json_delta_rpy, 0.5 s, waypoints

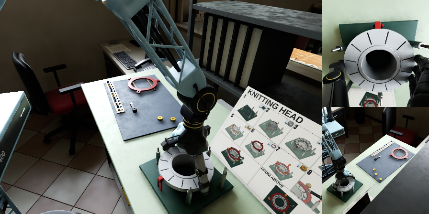R 687 -115 80, -2 -3 -100, -17 99 -2, 152, tips 0 -94 174, 30 107 167, 0 111 165, -30 107 169. Base. Camera 476 -516 632, 23 79 -57, 96 -28 0

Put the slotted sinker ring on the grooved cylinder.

{"arm": {"position": {"x": 0.1, "y": -0.5, "z": 1.4}, "rotation": {"roll": 0.1, "pitch": 0.0, "yaw": 0.0}, "grip": 0.90, "thumb": {"thumb_x": 0.0, "thumb_y": 29.3, "thumb_z": 9.3}, "index": {"index_x": 0.0, "index_y": -18.9, "index_z": 9.9}, "middle": {"middle_x": 0.0, "middle_y": -17.9, "middle_z": 9.2}, "ring": {"ring_x": 0.0, "ring_y": -24.7, "ring_z": 11.6}}}
